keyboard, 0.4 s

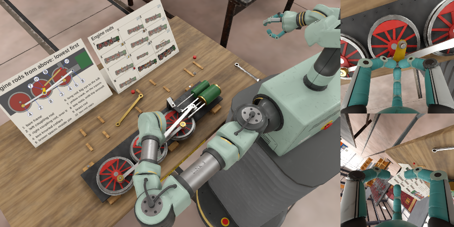R 456 859 1047, -69 57 44, -44 16 -88, 34, tips 0 -25 133, 22 13 133, -21 12 133. L -75 974 467, -5 99 14, 52 -9 85, 8, tips 0 12 132, 10 -5 132, -11 -6 132. Base. Camera 1071, 0 84 54, 100 0 0

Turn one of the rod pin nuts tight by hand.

L> d1 r1 w1 k2 e39 j6 x8
